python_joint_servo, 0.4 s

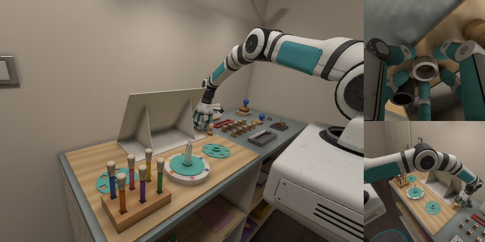R joints 29 70 54 7 57 -111, 685 -311 27, 3 10 -99, 20 98 10, 45, tips 0 -31 146, 29 -9 147, 18 25 146, -18 25 146, -29 -10 146. Torso joints 779. Base. Camera 111 480 420, 64 -69 -35, -71 -70 8
arm.servo_j([0.498, 1.216, 0.949, 0.118, 1.003, -1.934])
arm.gripper.move(0.045)
arm.move_thumb(0.000, -0.031, 0.146)
arm.move_index(0.029, -0.009, 0.147)
arm.move_middle(0.018, 0.025, 0.146)
arm.move_ring(-0.018, 0.025, 0.146)
arm.move_little(-0.029, -0.010, 0.146)
torso.move(0.779)
base.move(0.000, 0.000, 0.000)

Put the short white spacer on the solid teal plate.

arm.servo_j([0.497, 1.218, 0.945, 0.118, 1.004, -1.933])
arm.gripper.move(0.038)
arm.move_thumb(0.000, -0.031, 0.147)
arm.move_index(0.022, -0.007, 0.147)
arm.move_middle(0.014, 0.019, 0.146)
arm.move_ring(-0.014, 0.019, 0.146)
arm.move_little(-0.024, -0.007, 0.146)
